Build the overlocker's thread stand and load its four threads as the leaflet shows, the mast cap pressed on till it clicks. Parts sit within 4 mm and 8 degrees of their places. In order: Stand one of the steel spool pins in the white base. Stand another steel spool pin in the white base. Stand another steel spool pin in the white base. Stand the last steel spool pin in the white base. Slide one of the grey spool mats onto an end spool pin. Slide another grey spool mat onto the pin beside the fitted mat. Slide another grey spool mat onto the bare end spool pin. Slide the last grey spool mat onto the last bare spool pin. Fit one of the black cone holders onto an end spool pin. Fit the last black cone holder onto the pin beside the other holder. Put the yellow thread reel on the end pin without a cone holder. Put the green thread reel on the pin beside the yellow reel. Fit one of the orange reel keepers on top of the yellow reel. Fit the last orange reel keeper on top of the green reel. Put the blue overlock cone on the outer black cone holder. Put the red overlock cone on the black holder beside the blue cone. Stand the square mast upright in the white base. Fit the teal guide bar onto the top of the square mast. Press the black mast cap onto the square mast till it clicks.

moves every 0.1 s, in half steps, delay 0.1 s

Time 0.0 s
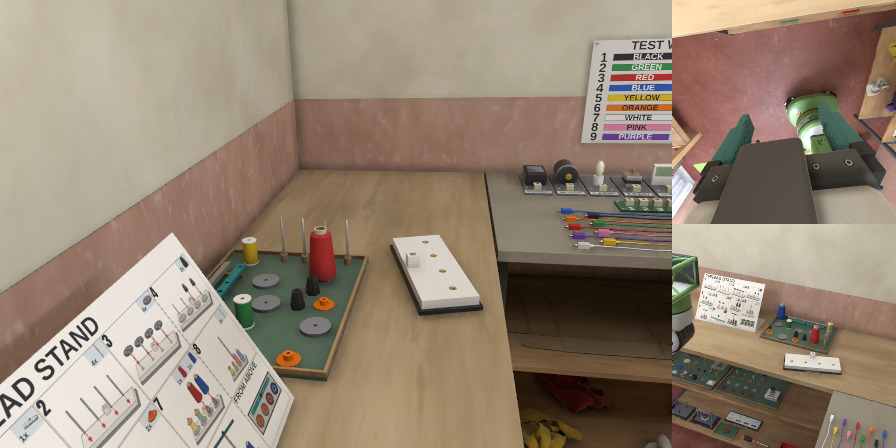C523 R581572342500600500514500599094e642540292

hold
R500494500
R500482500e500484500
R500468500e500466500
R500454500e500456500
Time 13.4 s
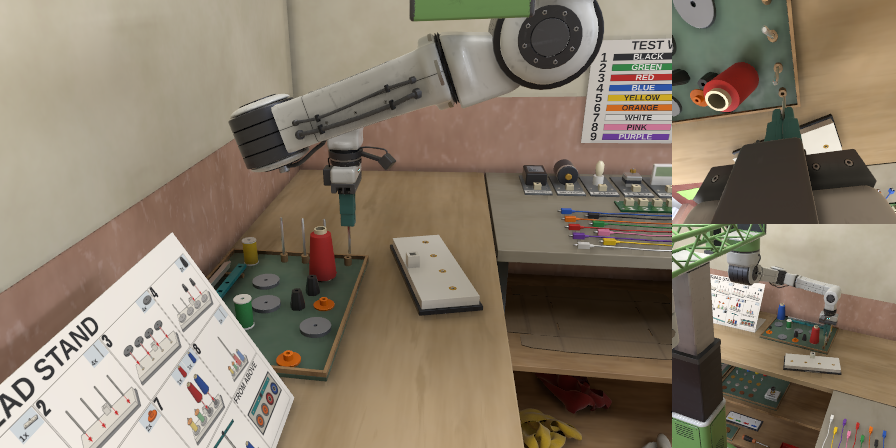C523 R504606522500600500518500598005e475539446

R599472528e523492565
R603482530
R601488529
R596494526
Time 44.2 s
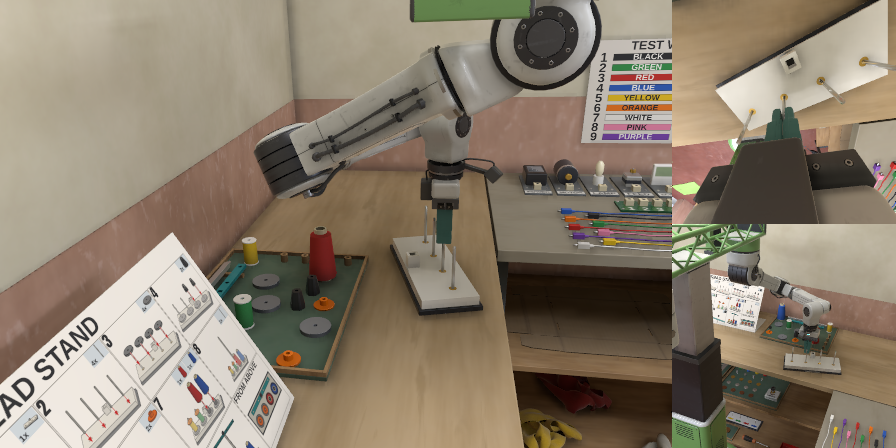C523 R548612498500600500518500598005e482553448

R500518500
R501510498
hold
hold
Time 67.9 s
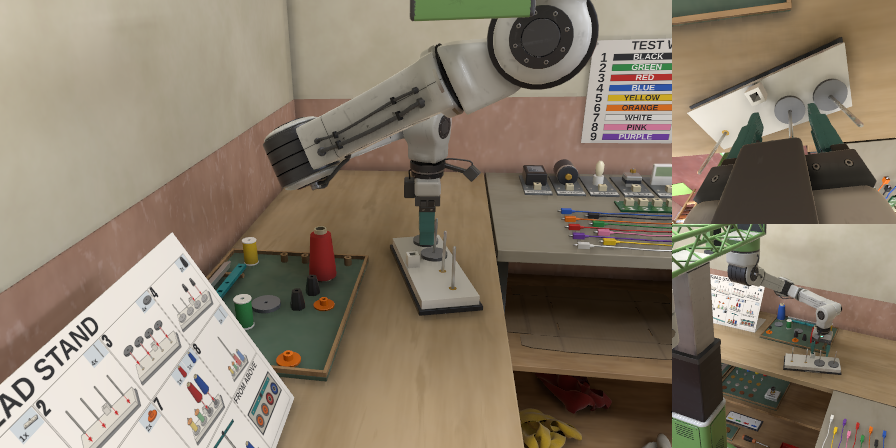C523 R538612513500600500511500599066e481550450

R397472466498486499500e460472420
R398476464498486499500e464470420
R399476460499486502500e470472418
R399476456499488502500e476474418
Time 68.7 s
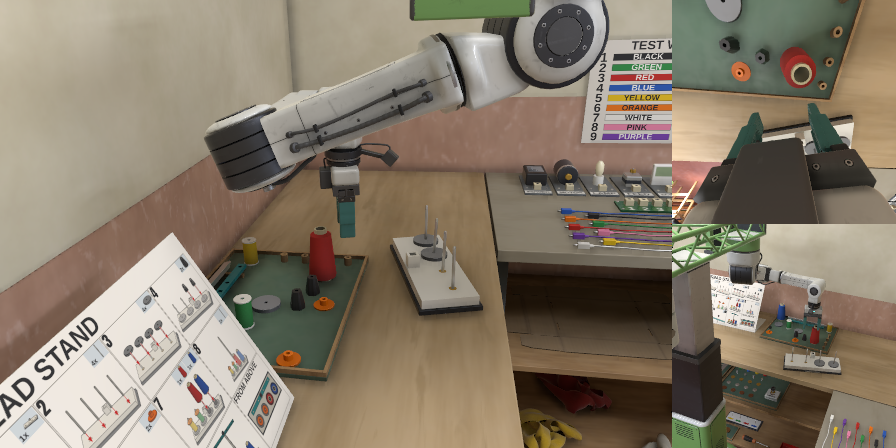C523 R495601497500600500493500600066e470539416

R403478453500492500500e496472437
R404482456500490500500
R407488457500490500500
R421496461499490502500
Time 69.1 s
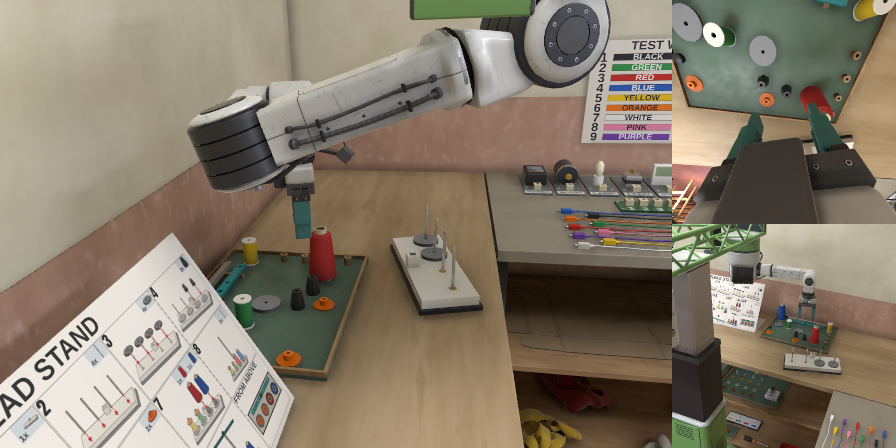C523 R475597487500600500486500599066e470534404

R432502466499490502500
R449512477500492500500
R464520483500494500500
R482520492e502504496
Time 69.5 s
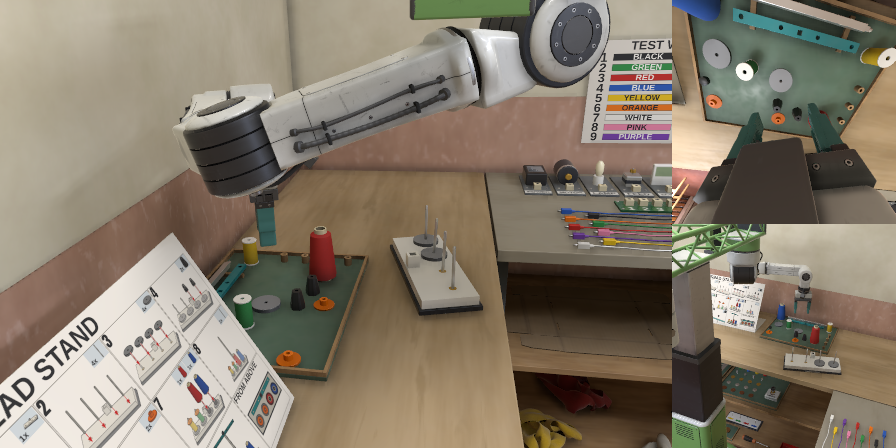C523 R462598481500600500480500598066e471535399

R491514496
R498508499
hold
hold
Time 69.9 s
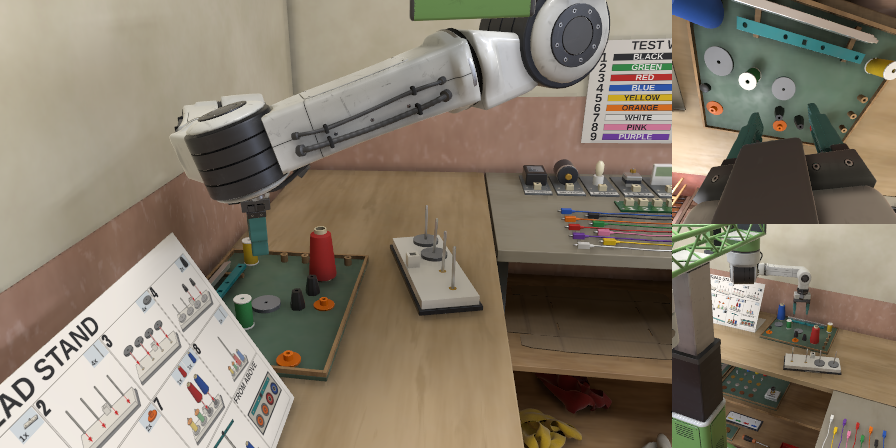C523 R460601480500600500480500598066e471535399

hold
hold
R503512499
R504528500
R504554502
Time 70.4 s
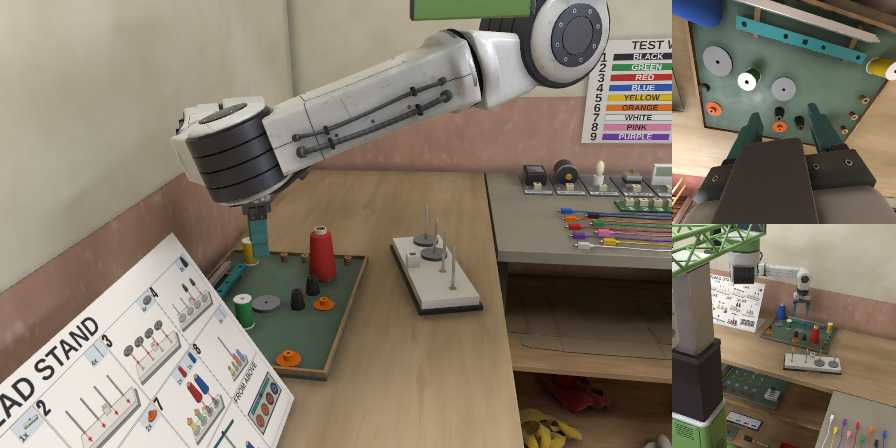C523 R461604480500600500479500598066e472537399

R502576501e510534507
R503590499e513540510
R500592500e515544511
R502580501e515540511
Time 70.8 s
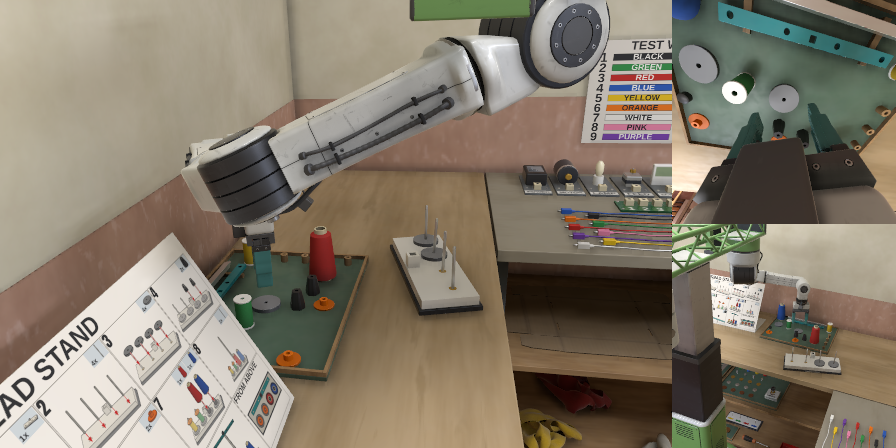C523 R461621480500600500479500598066e474545401

R500562500
R500540500
R502526501
R500510500
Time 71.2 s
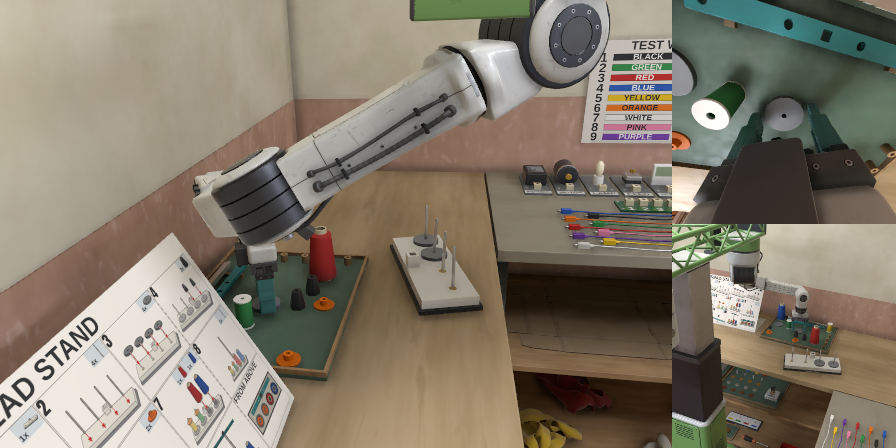C523 R461631481500600500479500598066e476550402

hold
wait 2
R500500500
R500500500500498500460
R500500500500498500460
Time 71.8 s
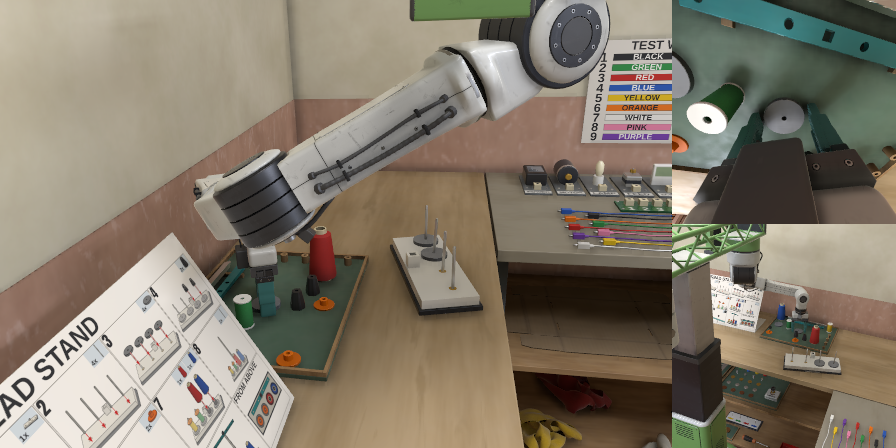C523 R461632480500600500479500598066e476551402

R500498500500500500460
hold
R502500501500500500460
R502500501500500500490
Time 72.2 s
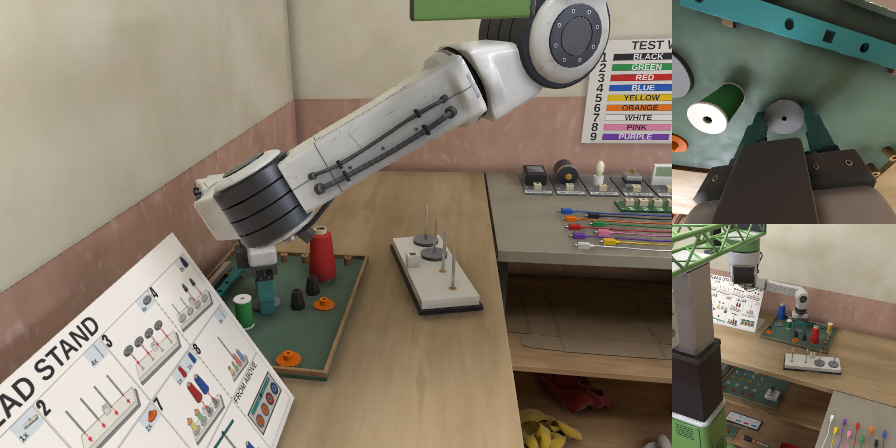C523 R461632480500600500479500598051e476551402

R502498501500500500490
R500488500500502500490
R503472499500504500490
R513446501500506500500
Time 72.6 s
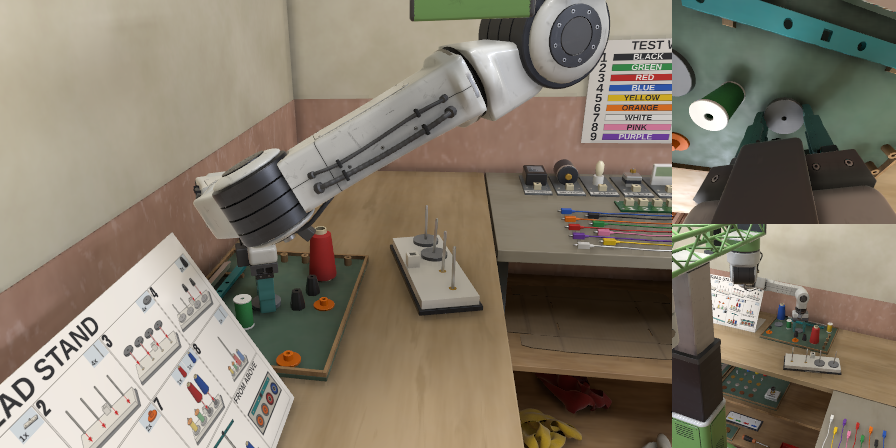C523 R461630481500600500480500598051e476550402

R528426502500510500500e485462489
R551418504500514500500e484458491
R570422506498514499500e485462493
R587432507498514499500e490476502
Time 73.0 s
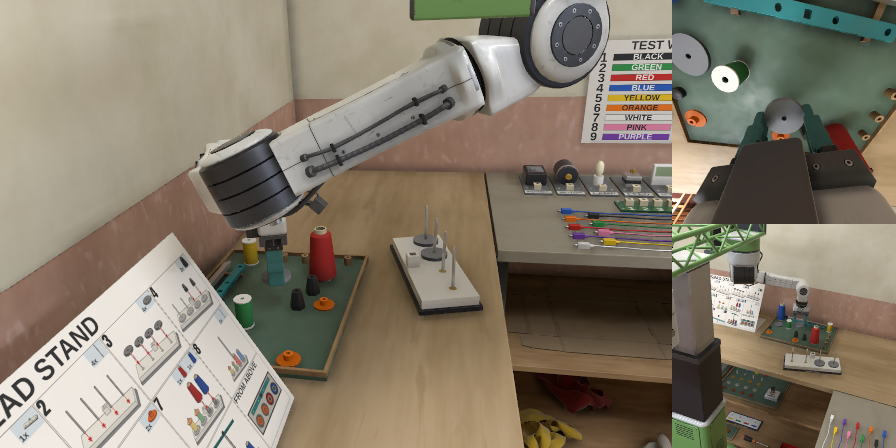C523 R471613481499600500489500599051e473542400

R595442508498512499500e491484509
R601452509501510498500e493490519
R605460511501510498500e493496525
R608464510500510500500e493500539
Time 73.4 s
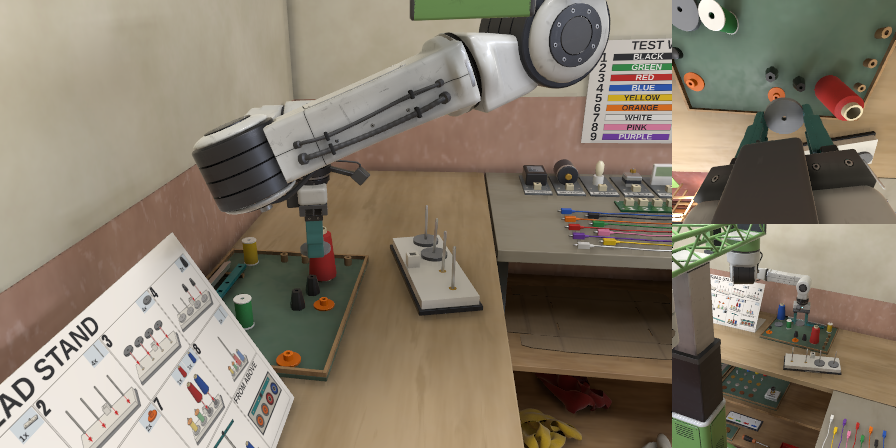C523 R491603483500600500497500600051e472540403

R608468510498510499500e495504550
R608468510498510499500e494506557
R609470508501510498500e500506568
R609470508500510500500
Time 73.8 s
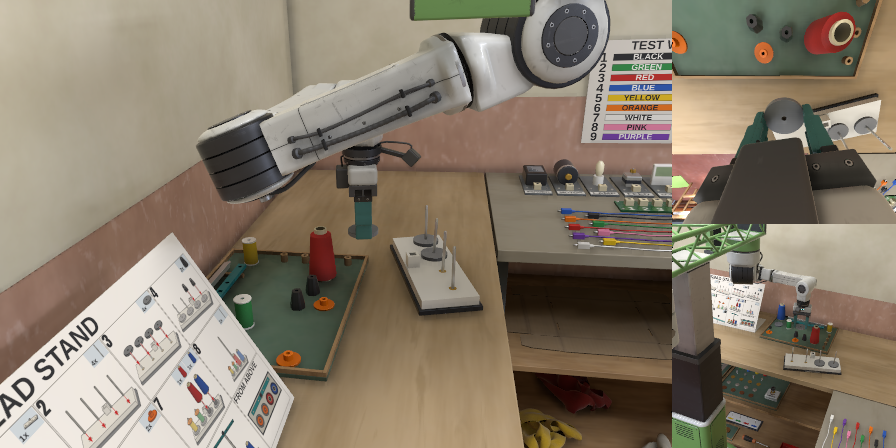C523 R514596485500600500504500600051e471540415

R606470509500508500500
R603474510500508500500e510508597
R600478508501510498500e508480603
R589484508499510497500e512476598
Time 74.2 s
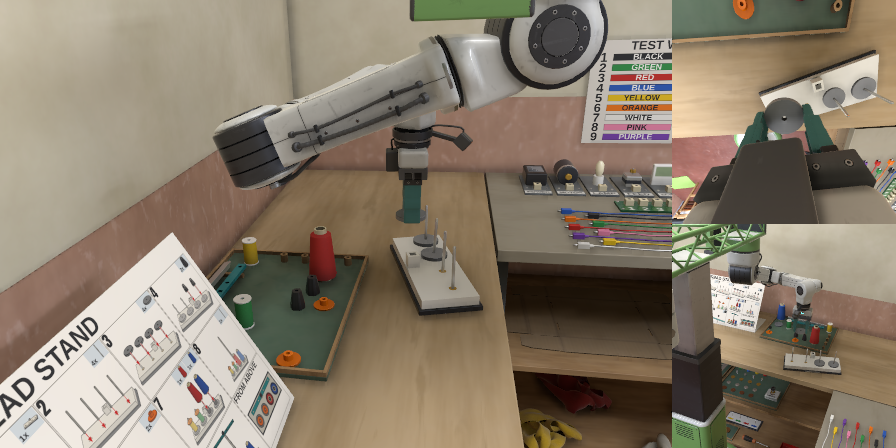C523 R535591487499600500511500599051e472540435

R576490506498508499500e520492586
R562500504500508500500e525510566
R547506504500510500500e520514547
R528510502e512510526
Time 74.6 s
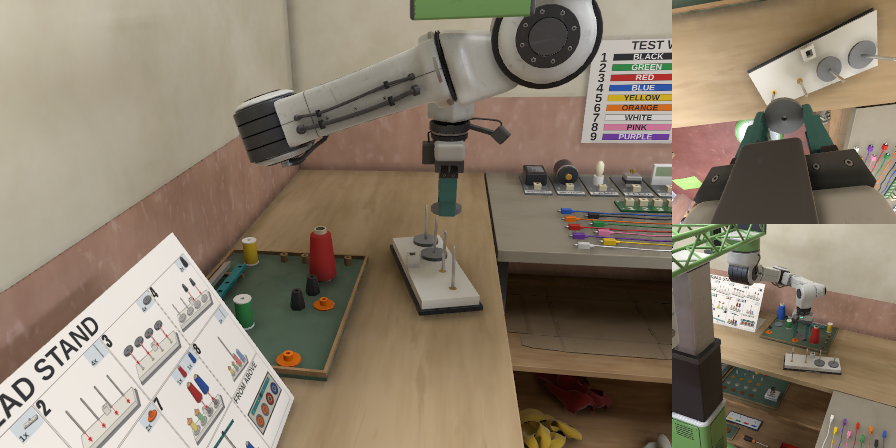C523 R549590488500600500517500599051e476540450

R514510502
R504508500
hold
hold
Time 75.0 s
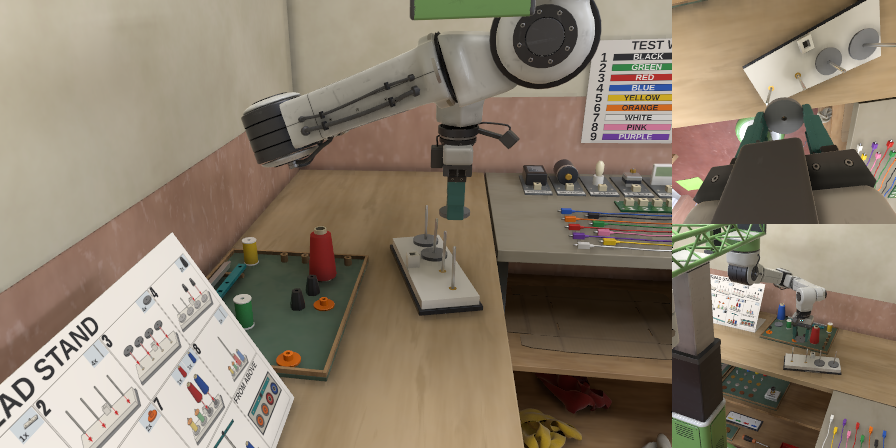C523 R550592488500600500518501598051e477541451

R500498500
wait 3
R501504489
R497514477
R495530467
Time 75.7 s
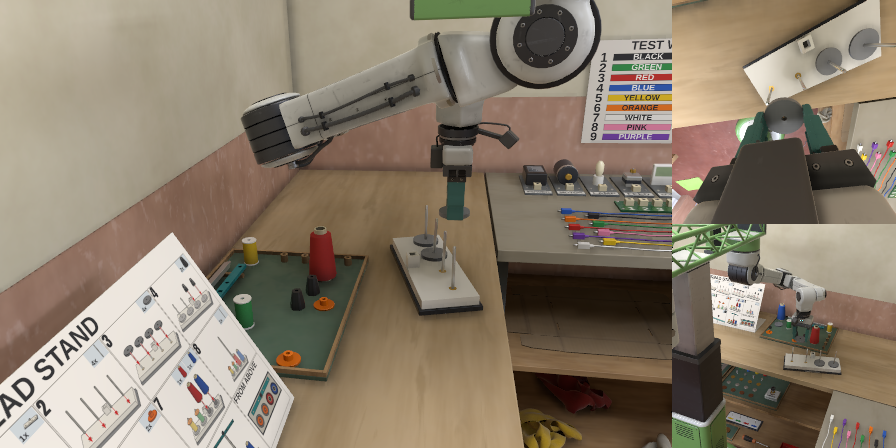C523 R550593487500600500518500598051e477542449

R495544463
R497546472
R499542484
R500532496e499510488
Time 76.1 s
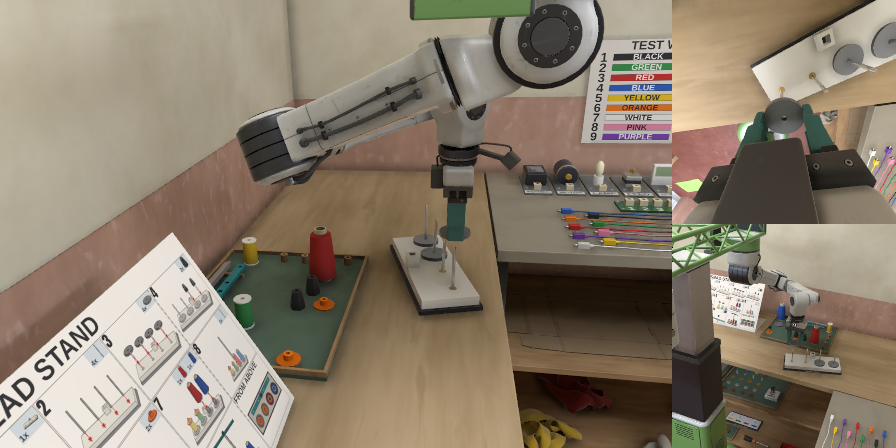C523 R550601481500600500518500598051e477547442

R499524497e499504493
R500528500e501508494
R500540500e505516489
R502556501e504522486
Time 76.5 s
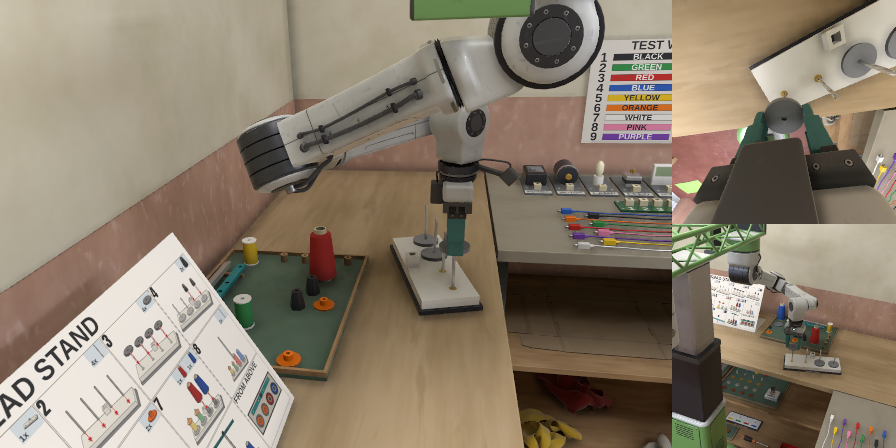C523 R549608480500600500518501598051e477549440

R502568501e508528484
R500568500e509526484
R500558500e508520488
R500540500e506514492
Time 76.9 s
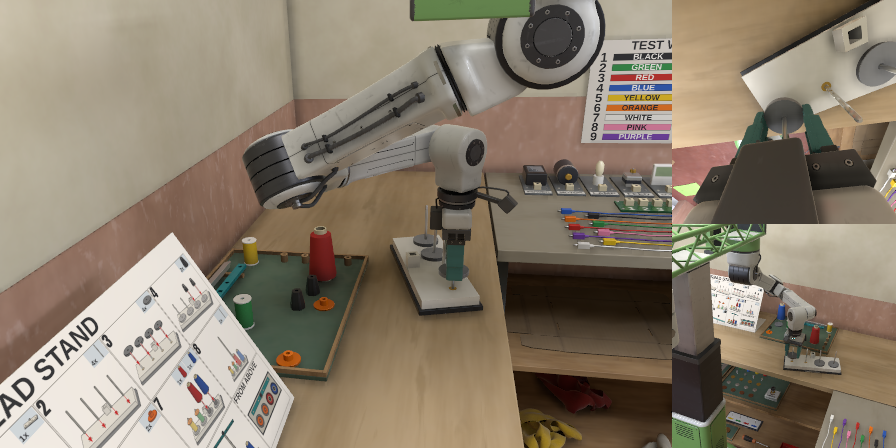C523 R549620480500600499518501598051e479553438

R500524500e503510495
R500512500e501504498
hold
hold
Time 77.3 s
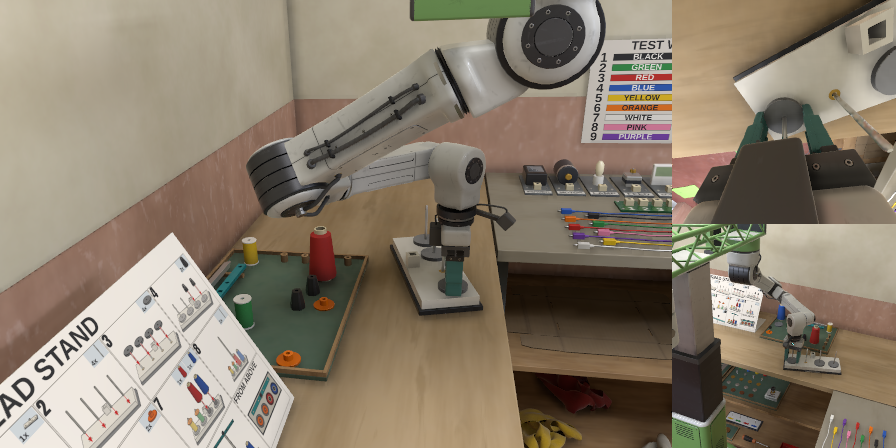C523 R549626480500600500518501598051e480556437

hold
R500500500500500500515
hold
hold
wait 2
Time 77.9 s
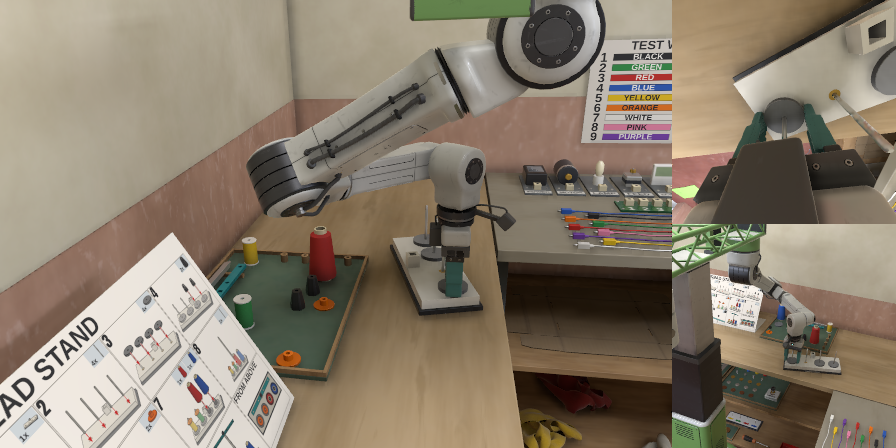C523 R549626480500600500518500598064e480556437

hold
R500494500
R500484500500498500500
R491474496500490504500
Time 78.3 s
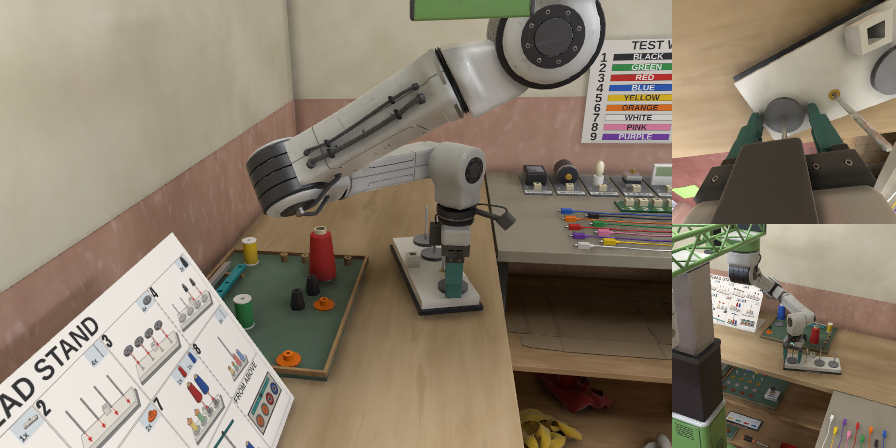C523 R549625480500600500517501598066e480555437

R476466491498480508500
R448462483498474510500
R419460474497472512500e468458446
R400462468495472511500e463444428
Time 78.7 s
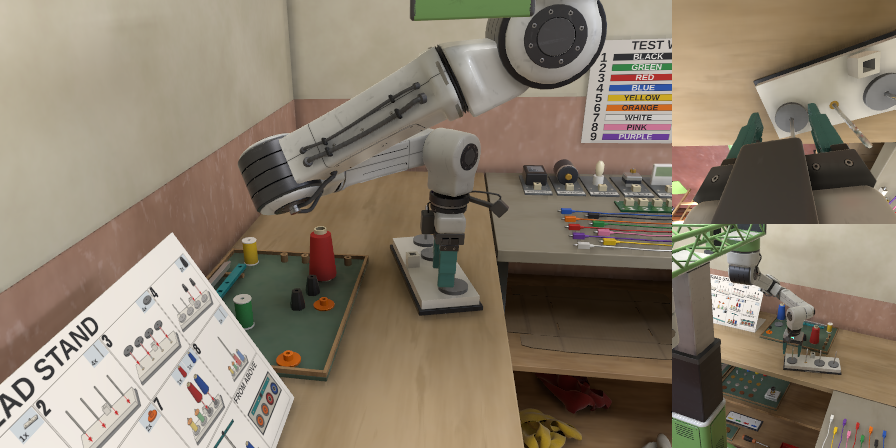C523 R539617477493600498501502600066e476551431

R394464467496476509500e466440416
R392470466497480507500e473440411
R391472465498480508500e481440408
R391474465498480510500e487442413
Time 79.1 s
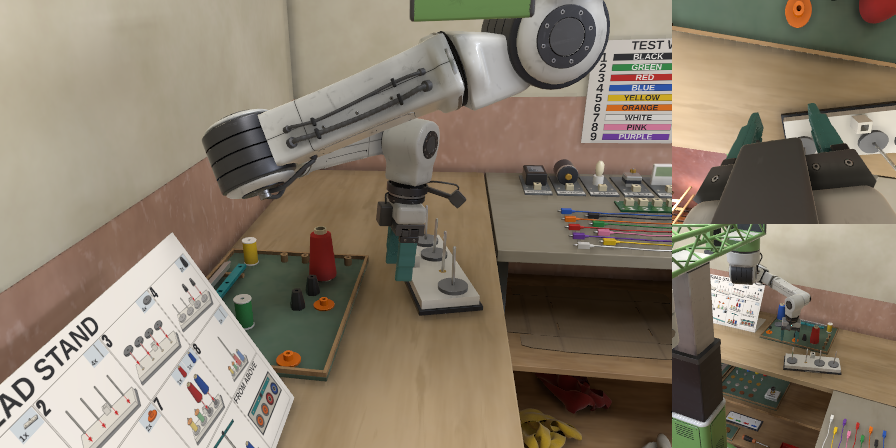C523 R517611470488599494484504599066e470538412

R391474465498478510500e496444423
R393476464496474509500e499450429
R391476463495474511500e503456435
R393476464497474512500e506458443
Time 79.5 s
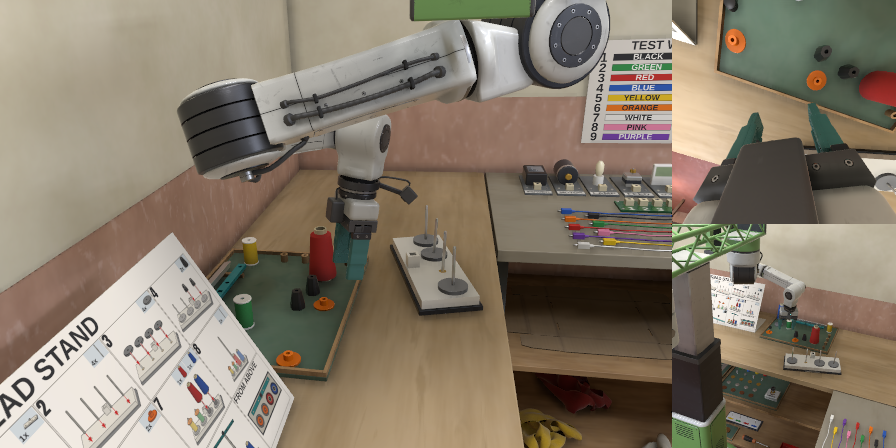C523 R494606462483598489467505594066e469527397

R391474465498476510500e508458444
R391474463498478510500e509460451
R391476463498480510500e510466458
R395480465498480508500e511476467
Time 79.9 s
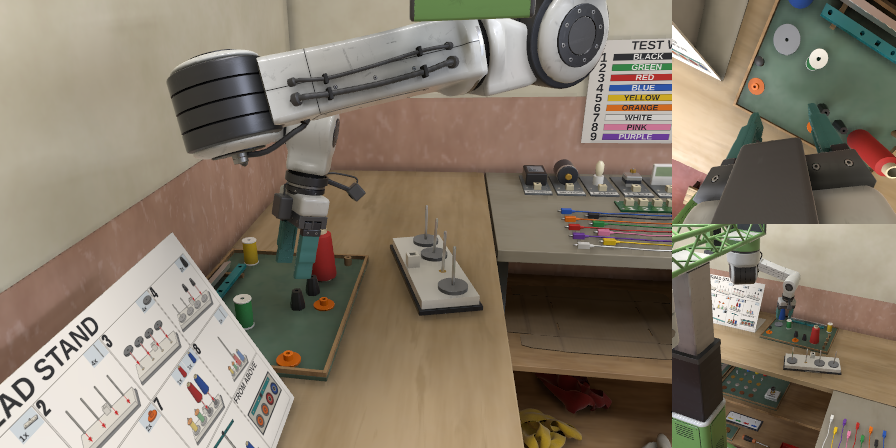C523 R471600455478596484452504587066e471519386

R397484466498480508500e508480477
R406488470498478510500e505488485
R420494472496478509500e501492498
R441502480496480509500e498500504
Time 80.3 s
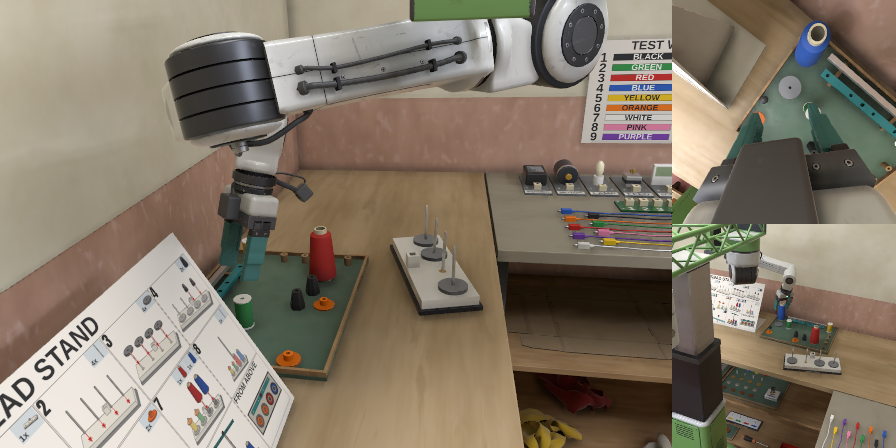C523 R452598448476595479438502579066e473516383

R462506487498484508500e498502504
R479508493499488506500
R489510495
R494510499
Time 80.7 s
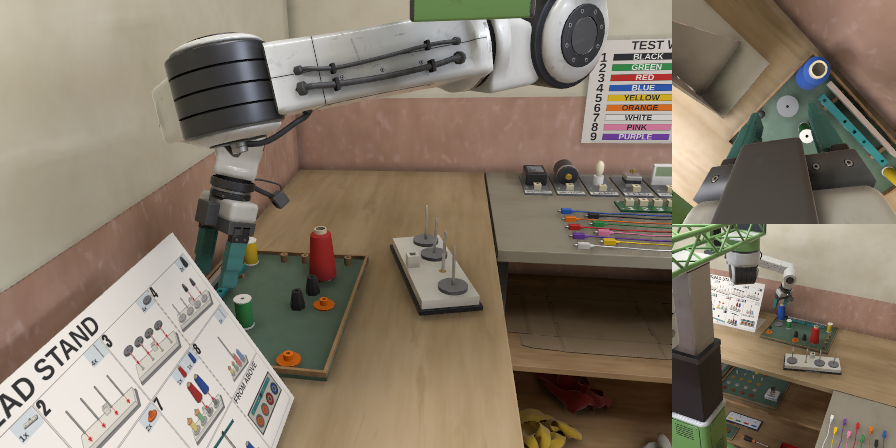C523 R446600446474593475432500573066e472517383

hold
hold
hold
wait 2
R501512498
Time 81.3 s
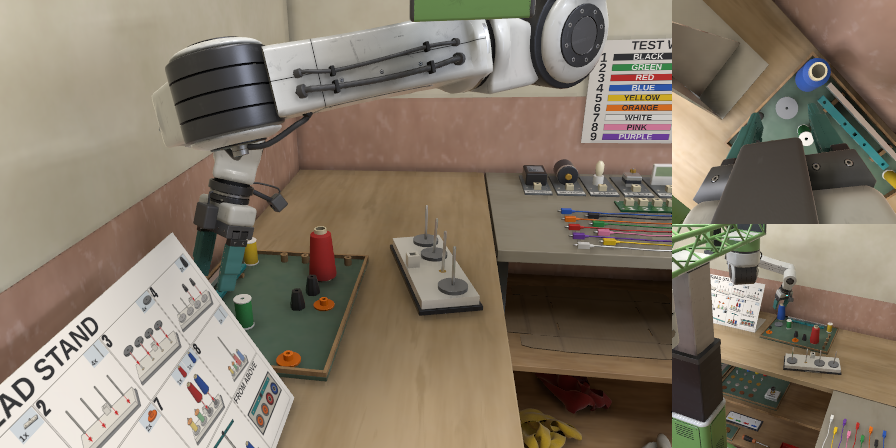C523 R445601446474593475432500573066e472518384

R502528496
R502554496
R501576498e502542510
R500590500e502550519
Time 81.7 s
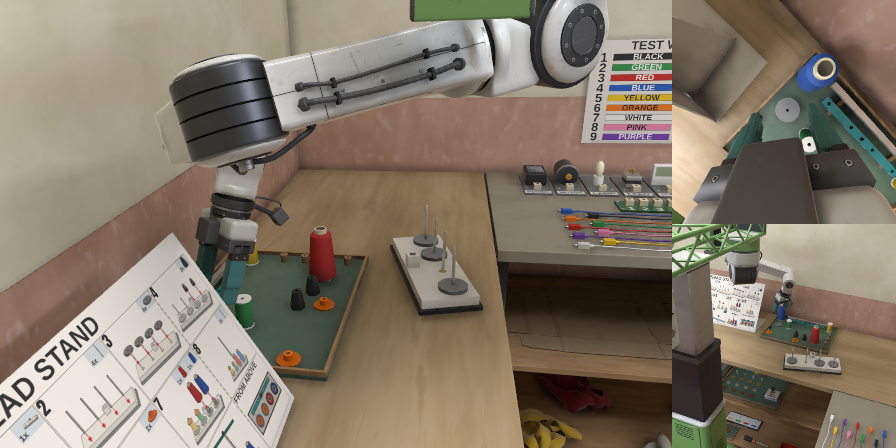C523 R446611445474593475432500573066e473524385

R499590502e504554520
R502578501e506548516
R502562501e506538511
R500540500e505526509
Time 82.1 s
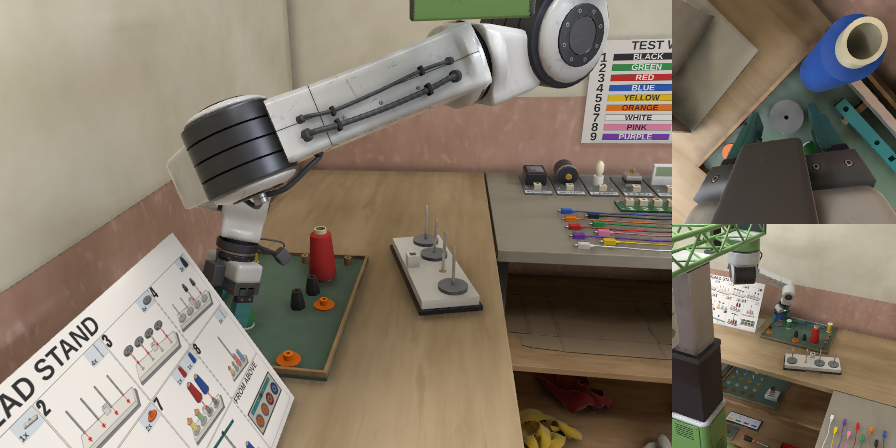C523 R446628446474593475432500573066e474534388

R500526500e502514505
R500510500e501506503
hold
hold
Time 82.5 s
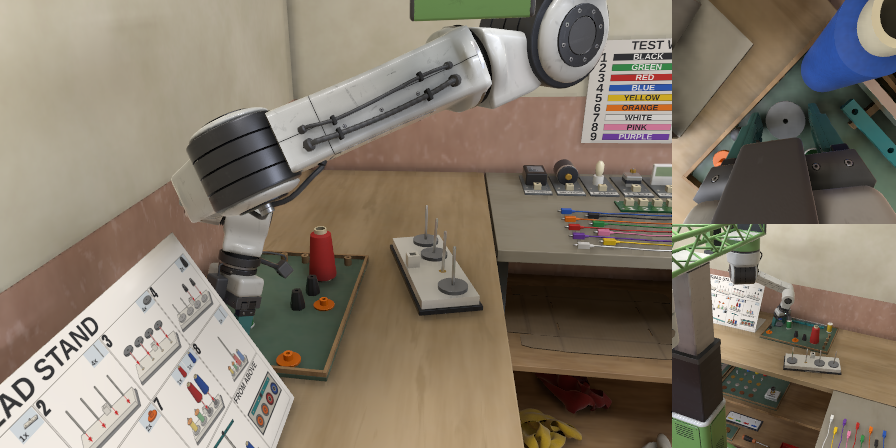C523 R446631446474593475432500573066e474536389

hold
R500504500
hold
R500506500
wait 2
R500506500500500500460
R500506500500500500460
R500506500500500500460
hold
R501506498500500500460
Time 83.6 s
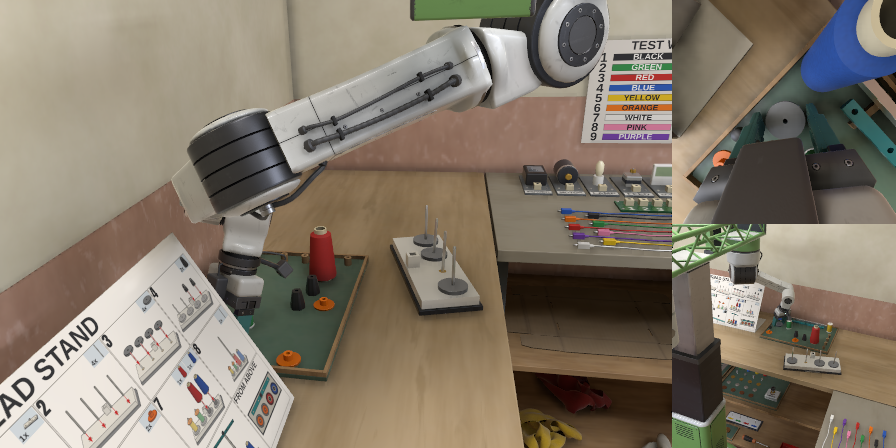C523 R445631446474593475432500573055e474536389

R501506498500500500490
R501498498500500500490
R501486498500502500490
R502458501500508500500
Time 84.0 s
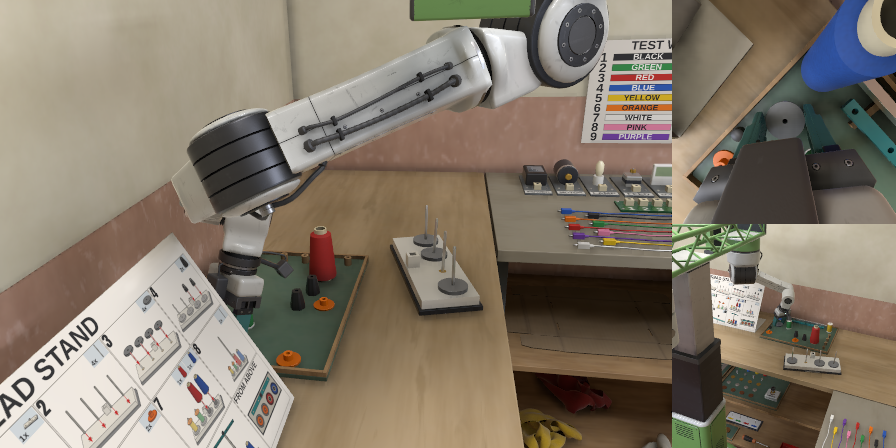C523 R446630445474593475432500573054e474535388

R507426508500514500500e491448485
R519406515500522500500e490434482
R536402523500526500500e491430487
R555410534500528500500
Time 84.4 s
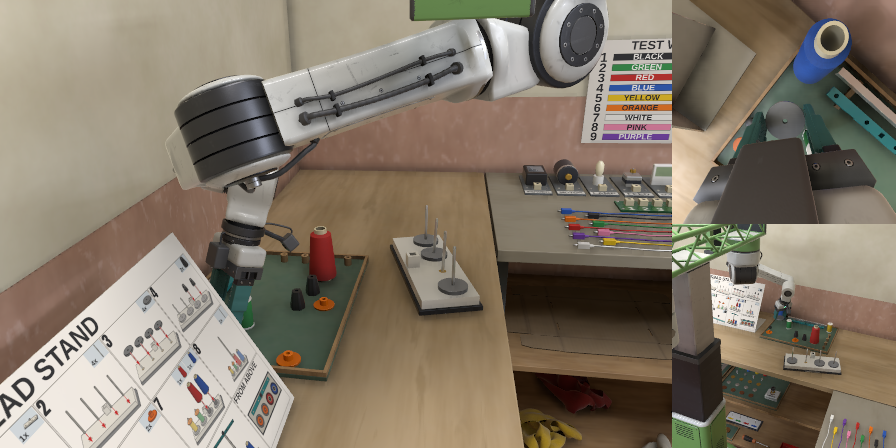C523 R450613448470593480443499582054e472523385

R570422543498528499500
R582438551498526499500
R590452554498524499500e482478549
R596466559500522500500e480488563
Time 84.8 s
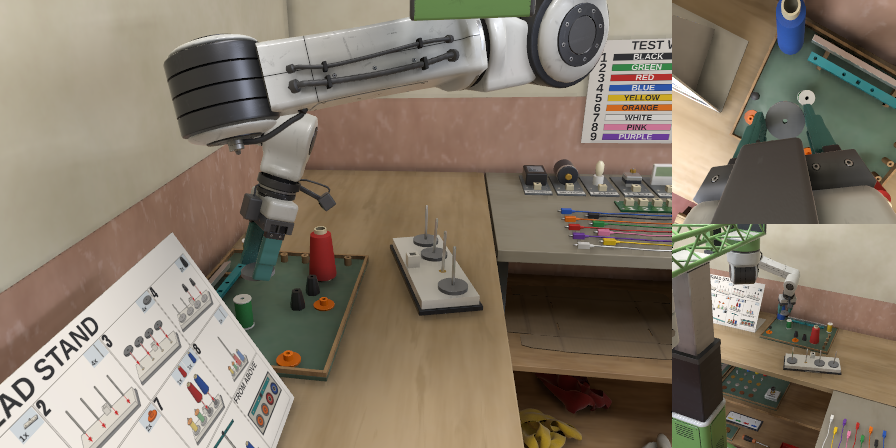C523 R466599458467593485460500592054e470516391

R598474560500522500500e481500575
R598480560500520500500e483510585
R599484558500518500500e487514595
R600486559500516500500e492522604
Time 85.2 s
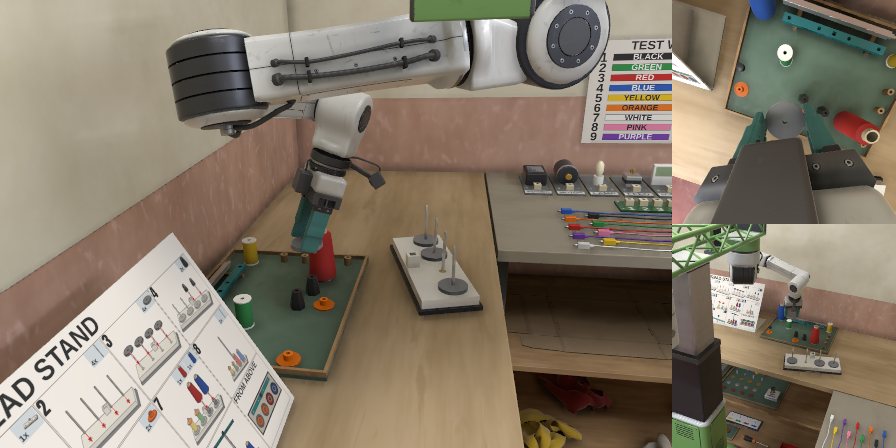C523 R486594471465593491474500597054e466517408

R600484559501516498500e501522613
R601484557501516498500e507522615
R602484556498518499500e514520623
R603486554500522500500e525502633
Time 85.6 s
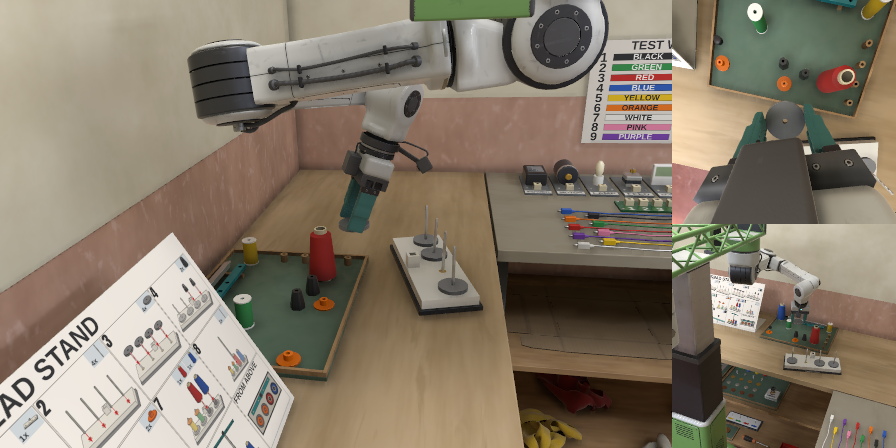C523 R505591482465593494484500599054e466521426

R604484552500524500500e535478639
R604484548500526500500e542486629
R603486543500528500500e552496621
R596490535501526498500e557480610
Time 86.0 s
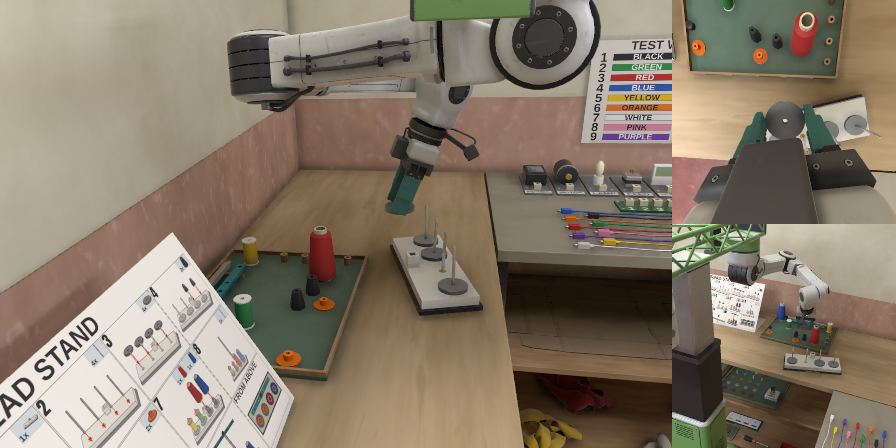C523 R529588493464593502505500600054e476520460

R586494528501520498500e556480594
R570504521500514500500e546500572
R551518513500510500500e537514550
R532522506500508500500
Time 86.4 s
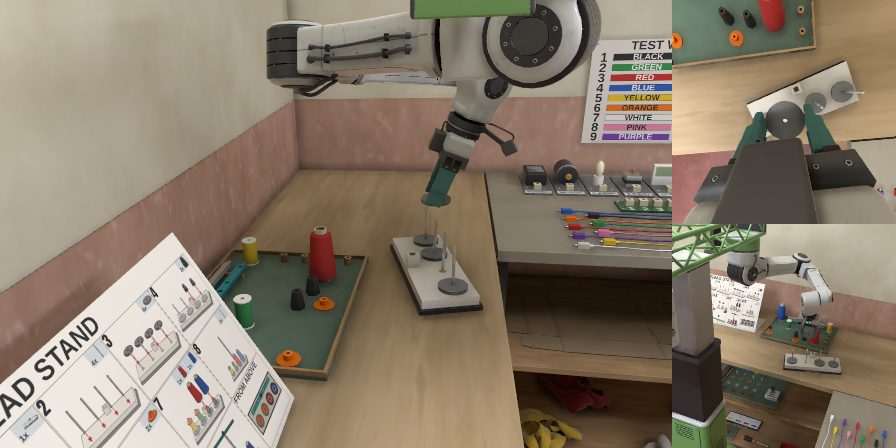C523 R544589498464593506516500599054e486518476

R516518503
R505512503
R502506501
R500502500
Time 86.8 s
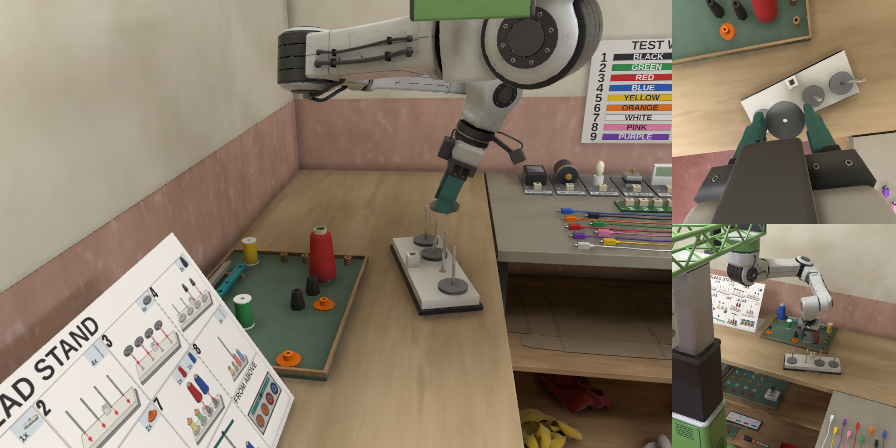C523 R546592498464593507518500598054e488520478

hold
hold
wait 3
R502512501
R504528502
